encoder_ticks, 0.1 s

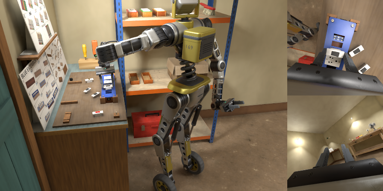R joints -21 21 -79 38 96 -102 28, -292 -202 780, -84 22 49, 12 97 -22, 40. L joints 45 84 -62 117 -97 87 -3, 296 388 920, -19 3 -98, 57 82 -8, 54. Torso joints 466. Base. Camera -746 1095 1504, 63 -62 -47, -70 -72 -1
1812,2286,1152,2481,3143,888,2364,40,2566,3009,1337,3379,945,3037,2013,54,466,0,0,2048

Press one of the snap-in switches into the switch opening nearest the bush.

1812,2286,1152,2482,3143,888,2365,40,2566,3007,1338,3375,944,3034,2009,44,466,0,0,2048
